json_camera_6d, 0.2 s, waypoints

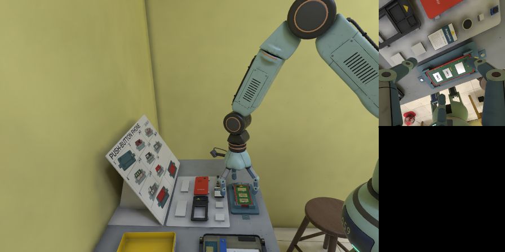R 173 219 851, 6 94 34, 87 -22 44, 109, tips 0 -62 147, 54 32 146, -54 31 147. Base. Camera 573, -6 -94 -34
{"arm": {"position": [0.173, 0.219, 0.851], "rotation": [-0.488, -0.269, 0.830, 0.870, -0.219, 0.441], "gripper": 0.109, "thumb": [0.000, -0.062, 0.147], "index": [0.054, 0.032, 0.146], "middle": [-0.054, 0.031, 0.147]}, "base": [0.000, 0.000, 0.000]}

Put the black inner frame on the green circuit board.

{"arm": {"position": [0.157, 0.220, 0.847], "rotation": [-0.703, -0.197, 0.684, 0.709, -0.278, 0.648], "gripper": 0.109, "thumb": [0.000, -0.063, 0.147], "index": [0.055, 0.032, 0.146], "middle": [-0.054, 0.031, 0.146]}, "base": [0.000, 0.000, 0.000]}
